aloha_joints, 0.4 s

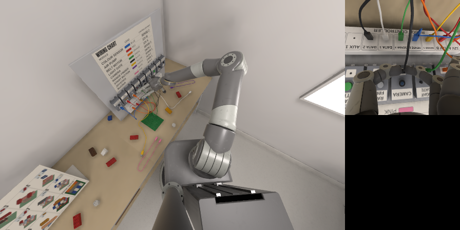R joints 26 69 54 101 -127 1 -29, 694 314 176, 38 69 -62, -84 54 8, 5, tips 0 -14 155, 30 122 159, 0 14 159, -30 123 159. Torso joints 853. Base. Head -4 62. Camera 3 149 923, 47 -3 -88, -7 -100 0
[0.462, 1.197, 0.936, 1.771, -2.223, 0.017, -0.502, 0.03, 0.000, -0.014, 0.155, 0.030, 0.122, 0.159, 0.000, 0.014, 0.159, -0.030, 0.123, 0.159, 0.853, 0.000, 0.000, 0.000, -0.070, 1.081]

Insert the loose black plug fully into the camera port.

[0.466, 1.191, 0.942, 1.780, -2.222, 0.016, -0.506, 0.00, 0.000, -0.011, 0.155, 0.030, 0.114, 0.166, 0.000, 0.004, 0.155, -0.030, 0.114, 0.166, 0.853, 0.000, 0.000, 0.002, -0.068, 1.081]
